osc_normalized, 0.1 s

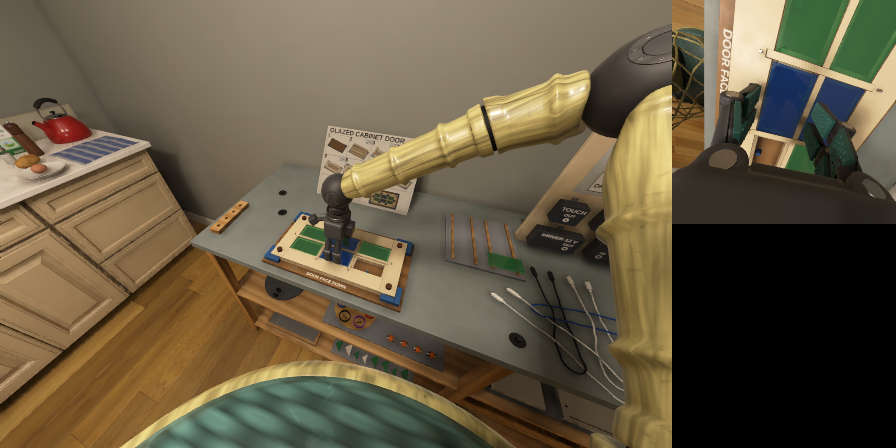R 581 175 62, 1 1 -100, 100 -7 0, 67. Base. Camera 129 27 618, 69 23 -68, 32 -95 0

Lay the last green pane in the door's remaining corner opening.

[0.028, -0.103, 0.064, 0.000, 0.000, 0.000, -0.20, 0.000, 0.000, 0.000]
